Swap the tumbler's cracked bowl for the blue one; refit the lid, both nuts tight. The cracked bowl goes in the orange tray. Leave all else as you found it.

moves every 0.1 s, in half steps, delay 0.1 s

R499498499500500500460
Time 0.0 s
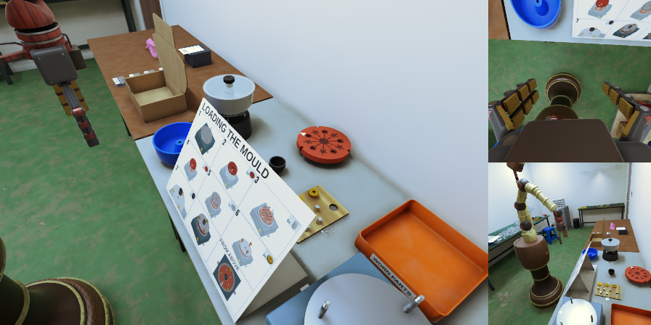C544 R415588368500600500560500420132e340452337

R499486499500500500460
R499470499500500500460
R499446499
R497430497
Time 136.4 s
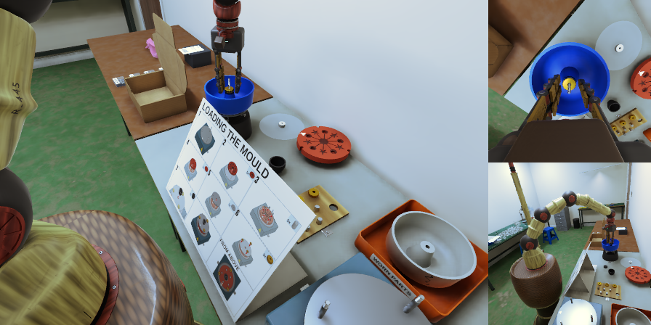C544 R487608456500600500600500492040e460490367

R498496496501382501500
R500496497501382501500
R500496497501384499500
R500496497501384499500
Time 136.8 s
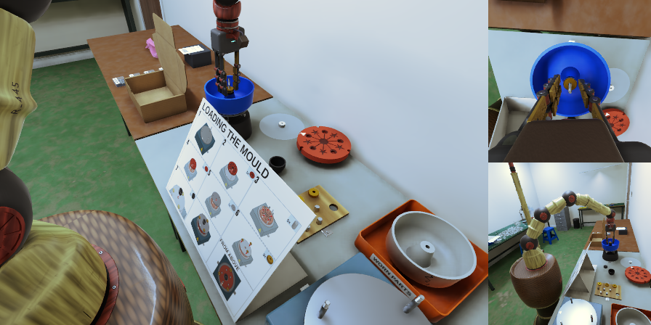C544 R487608456500600500566500575040e460490366

R500494497500384500460
R500496497500384500500
R500496497501392501500
R500496497501430501500
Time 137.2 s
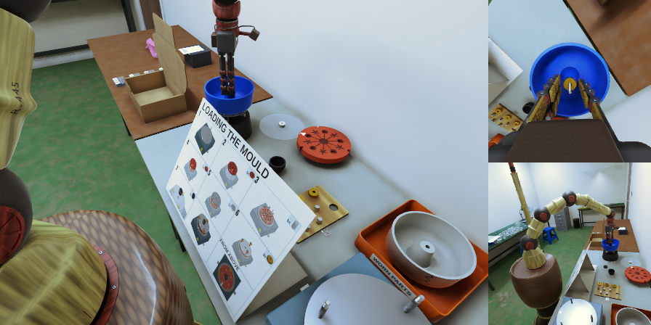C544 R487608456500600500491500600036e460490366

R500494497500472500500
hold
R500496494500500500500
hold
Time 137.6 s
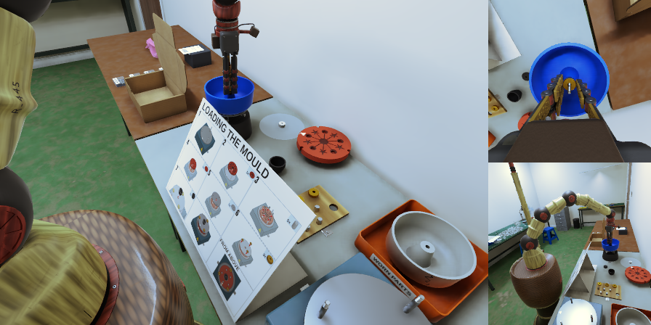C544 R487608457500600500478500598028e460490366

hold
R500496494500546500500
R500498494500594500500
R500498494500618500500
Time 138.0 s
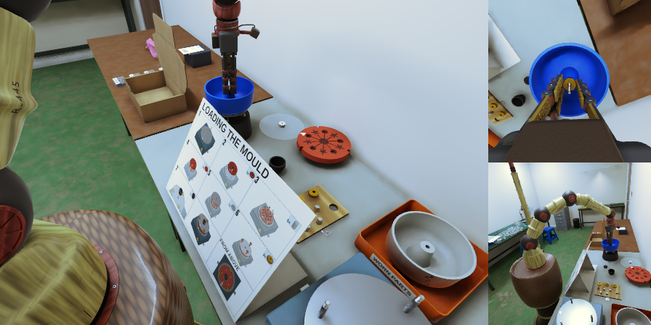C544 R487608457500600500508500600028e460490366

R500500494500620500500
R500500494500620500500
R500500494500618500500
R500500494500618500500
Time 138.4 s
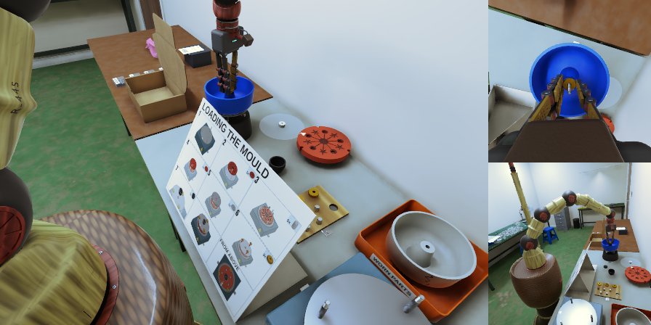C544 R487608457500600500573500569028e460490366

R498500496499620499500
R498498496499620499500
R498498496500620500500
R498498496500618500500
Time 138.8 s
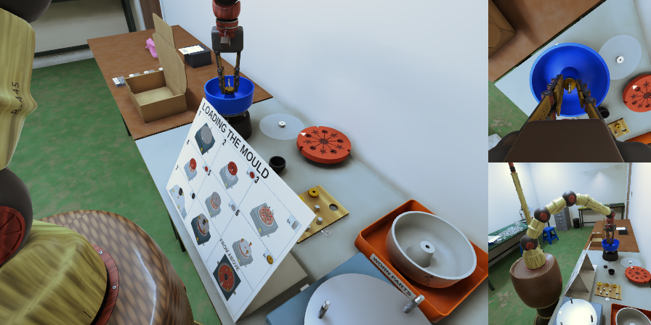C544 R487608457500600500598500481028e460490366

R498498496500618500500
R498498496500618500500
R498498496500618500500
R498498496500618500500
